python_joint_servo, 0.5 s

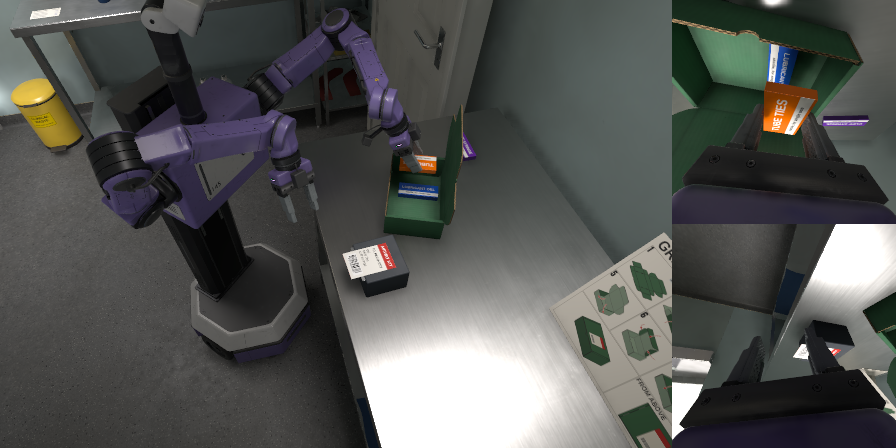R joints 153 14 63 115 -33 -89 125, 402 -33 1052, 38 -20 -90, 31 95 -8, 57. L joints 140 55 50 111 -66 -89 100, 554 298 1024, 45 21 -87, -40 92 1, 54. Torso joints 678. Base. Camera 852 -555 1891, -34 50 -80, 85 53 -2
right.servo_j([2.668, 0.244, 1.096, 1.999, -0.570, -1.553, 2.175])
right.gripper.move(0.057)
left.servo_j([2.449, 0.958, 0.866, 1.929, -1.156, -1.562, 1.738])
left.gripper.move(0.054)
torso.move(0.678)
base.move(0.000, 0.000, 0.000)

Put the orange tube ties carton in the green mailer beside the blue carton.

right.servo_j([2.669, 0.240, 1.097, 1.998, -0.568, -1.553, 2.177])
left.servo_j([2.323, 0.670, 0.937, 1.755, -1.123, -1.475, 1.805])
left.gripper.move(0.051)
